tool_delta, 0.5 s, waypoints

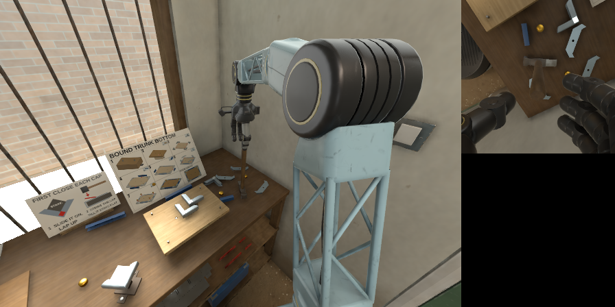R 53 385 685, 1 100 -1, -15 1 99, 55, tips 0 -41 176, 30 38 178, 0 38 178, -30 38 178. Base. Head -12 33. Camera 702, 0 55 83, 100 0 0

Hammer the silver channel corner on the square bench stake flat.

R495498514485469509496t500501500i500500500m500498500r500500500 B500500500 E498500
